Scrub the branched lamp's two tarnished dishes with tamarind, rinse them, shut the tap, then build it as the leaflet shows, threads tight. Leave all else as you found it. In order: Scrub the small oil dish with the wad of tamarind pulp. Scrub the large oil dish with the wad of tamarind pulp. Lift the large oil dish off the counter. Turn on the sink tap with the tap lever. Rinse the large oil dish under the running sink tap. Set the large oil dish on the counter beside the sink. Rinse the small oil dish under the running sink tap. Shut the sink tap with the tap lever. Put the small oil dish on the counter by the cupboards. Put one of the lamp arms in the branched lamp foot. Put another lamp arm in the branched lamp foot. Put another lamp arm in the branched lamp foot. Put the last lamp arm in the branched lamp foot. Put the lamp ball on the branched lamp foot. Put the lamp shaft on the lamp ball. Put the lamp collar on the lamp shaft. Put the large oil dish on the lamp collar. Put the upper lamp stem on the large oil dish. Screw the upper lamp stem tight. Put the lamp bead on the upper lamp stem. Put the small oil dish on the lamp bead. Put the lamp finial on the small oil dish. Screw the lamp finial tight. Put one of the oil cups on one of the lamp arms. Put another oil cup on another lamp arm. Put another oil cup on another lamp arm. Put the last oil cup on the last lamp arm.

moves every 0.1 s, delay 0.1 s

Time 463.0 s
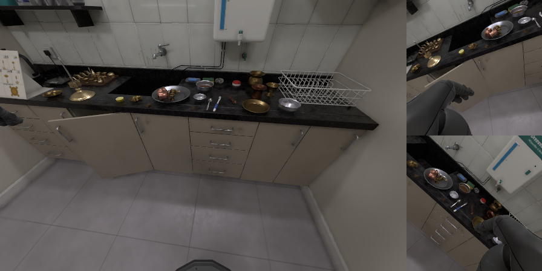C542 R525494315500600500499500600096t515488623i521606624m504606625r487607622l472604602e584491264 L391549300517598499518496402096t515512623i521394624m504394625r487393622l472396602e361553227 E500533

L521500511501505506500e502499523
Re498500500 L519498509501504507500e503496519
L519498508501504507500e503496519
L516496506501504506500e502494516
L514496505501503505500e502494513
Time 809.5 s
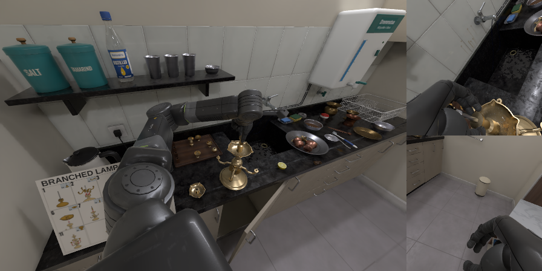C538 R621613091490594532595500530019t515530624i523564625m507564625r490540566l478539559e538556103 L539593366502600500483500402021t514472625i524435625m506436626r490459566l479461559e460567359 E557538

Li500504500m500506499
Li500505500m500500499
Li500505500
Li500505500
Lt501492498i499502499m500502499
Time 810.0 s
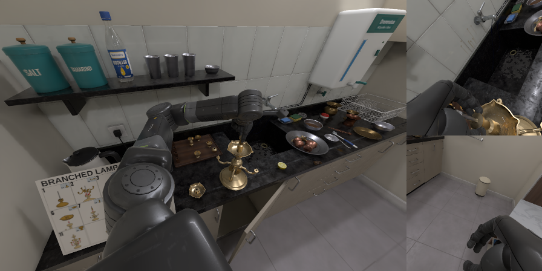C538 R621613091490594532595500530019t515530624i523564625m507564625r490540566l478539559e538556103 L539593366502600500483500402019t514473625i525440626m506437625r490459566l479461559e460567359 E557538

Lt502479494i498508497m500509497r500500498l500499498
Lt504467487i497514494m499515494r500500497l501500497
Lt504465485i497516493m499516493l501499497
Lt503474490i497512495m500512495r500500497l501499497
Lr499500497
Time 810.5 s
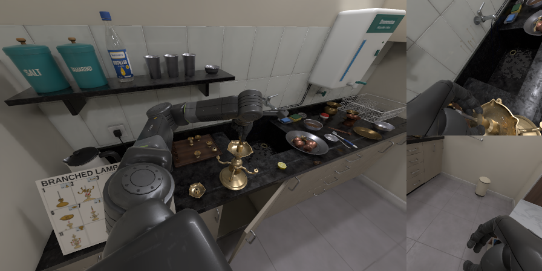C538 R621613091490594532595500530019t515530624i523564625m507564625r490540566l478539559e538556103 L539594366502600500483500402014t515470624i524441625m506439625r491459563l479460556e460567359 E557538

Ll500500498
Lr500500497l500500498
hold
L500500502500505500500r500499497l500499498
L500500502500517500500
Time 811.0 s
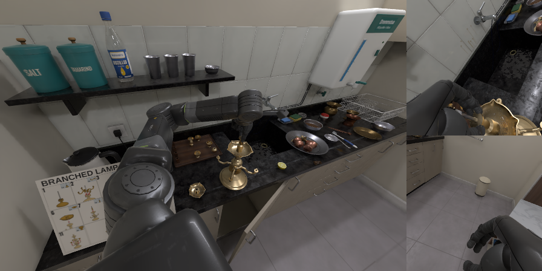C538 R621613091490594532595500530019t515530624i523564625m507564625r490540566l478539559e538556103 L539594366502600500481500402015t515470624i523441625m507439625r490459559l479460553e459567359 E557538

L500500502500528500500
L500501502500533500500t501471488i498514494m499513494r500499498l500499499
L501500502500530499500t499468486i497517493m499513493
L501500502500522499500t497465484i497519492m499514493r500499499
L501500501500515499500
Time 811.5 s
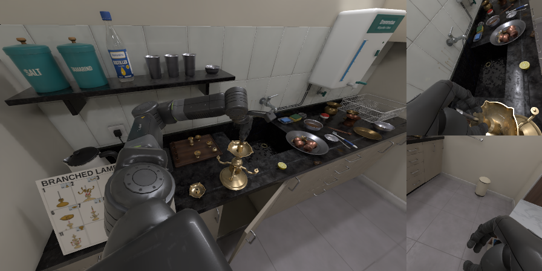C538 R621613091490594532595500530019t515530624i523564625m507564625r490540566l478539559e539556103 L539594366502600500440501420014t522469624i523440625m505441624r490458556l478458551e447564356 E557538

L501500501500512500500t494466484
L501500502500512500500t493466484
L501500502500511500500
L501500501500500500500t491467485
hold
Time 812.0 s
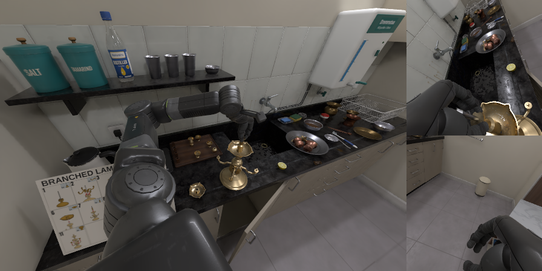C538 R621613091490594532595500530019t515530624i523564625m507564625r490540566l478539559e539556103 L539594366502600500429501429013t523468624i524440625m505442624r490458556l478458551e444563355 E557538

Lt489467484
hold
Lt488467484
hold
L501500502500504500500
